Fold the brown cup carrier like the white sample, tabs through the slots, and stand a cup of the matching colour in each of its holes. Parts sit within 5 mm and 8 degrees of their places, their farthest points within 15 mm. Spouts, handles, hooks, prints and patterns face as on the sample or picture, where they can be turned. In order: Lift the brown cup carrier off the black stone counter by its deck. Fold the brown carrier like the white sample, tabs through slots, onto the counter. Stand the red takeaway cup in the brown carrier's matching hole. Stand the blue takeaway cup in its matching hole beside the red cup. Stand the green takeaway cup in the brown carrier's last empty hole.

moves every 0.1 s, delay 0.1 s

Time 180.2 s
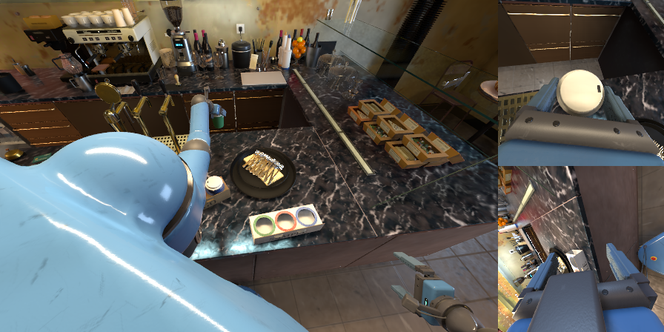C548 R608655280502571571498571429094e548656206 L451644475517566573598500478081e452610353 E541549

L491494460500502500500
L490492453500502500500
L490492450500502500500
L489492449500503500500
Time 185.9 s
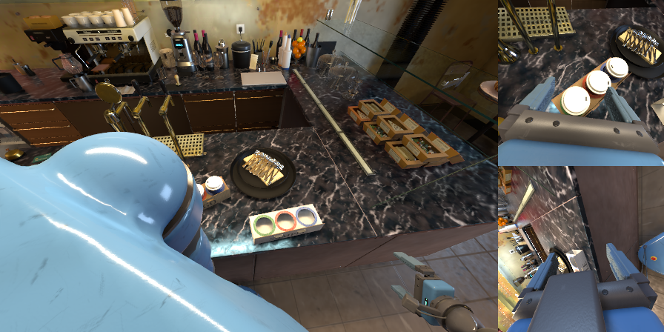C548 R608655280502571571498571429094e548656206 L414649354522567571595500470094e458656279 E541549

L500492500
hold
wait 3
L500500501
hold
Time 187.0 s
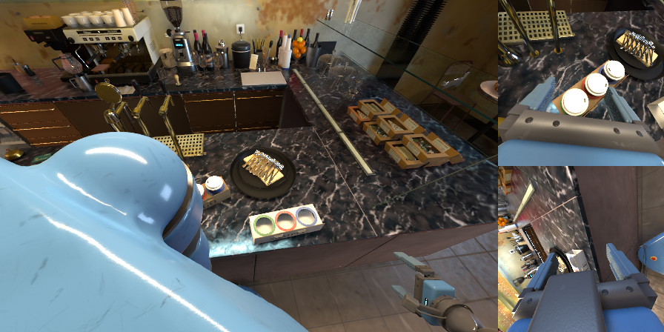C548 R608655280502571571498571429094e548656206 L414646355523567571595500470094e455656280 E541549

hold
hold
hold
hold
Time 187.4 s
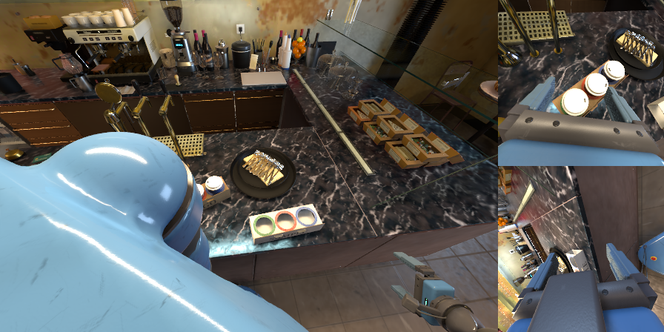C548 R608655280502571571498571429094e548656206 L414646355523567571595500470094e455656280 E541549

done
